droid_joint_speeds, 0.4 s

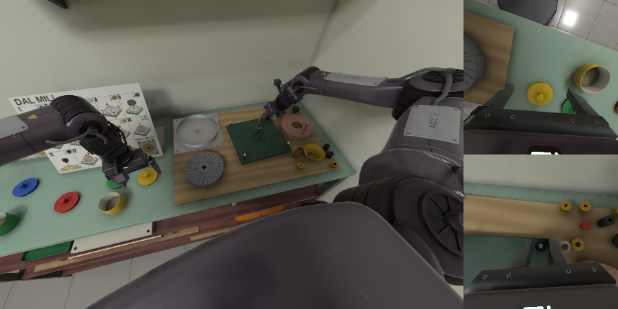R joints 102 70 -121 84 -42 -2 -75, 602 -466 916, 50 0 -87, 0 -100 0, 35. L joints 104 35 -112 99 -75 9 153, 488 152 940, 0 0 -100, 0 100 0, 110. Torso joints 740. Base. Head -25 54. Camera 122 -33 1440, 52 -25 -82, -43 -90 0

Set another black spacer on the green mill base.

[0.08, 0.03, 0.05, 0.03, -0.13, -0.01, 0.03, 0.65, 0.00, 0.00, 0.00, 0.00, 0.00, 0.00, 0.00, 0.00, 0.000, 0.000, 0.000, 0.000, 0.00, 0.00]
